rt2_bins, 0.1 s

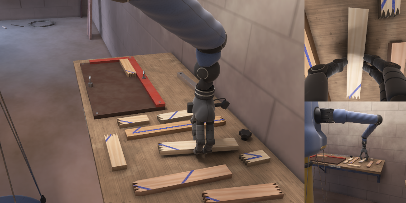R 727 -531 851, -1 -1 -100, -31 -95 1, 39, tips 0 -31 175, 15 30 177, -15 30 177. Base. Camera 203 -1236 1475, 39 79 -48, 90 -43 2

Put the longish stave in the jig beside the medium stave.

0 127 132 140 128 128 124 215 128 128 128 128 128 128 128 128 128 128 128 128
